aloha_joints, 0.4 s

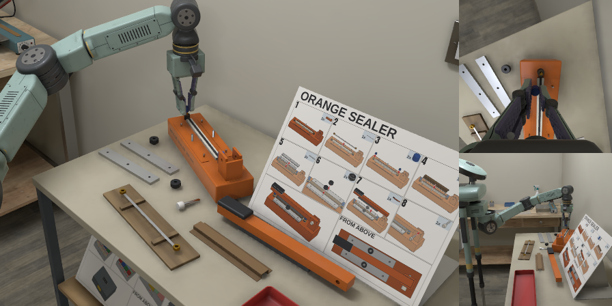R joints -35 109 77 70 76 109 74, 807 -19 953, 0 0 -100, 92 -39 0, 14. Torso joints 530. Base. Camera -86 -970 1630, 63 56 -53, 68 -73 3
[-0.615, 1.907, 1.337, 1.215, 1.327, 1.894, 1.291, 0.11, 0.530, 0.000, 0.000, 0.000]

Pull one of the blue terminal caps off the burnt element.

[-0.660, 1.880, 1.319, 1.419, 1.290, 1.855, 1.132, 0.07, 0.530, 0.000, 0.000, 0.000]
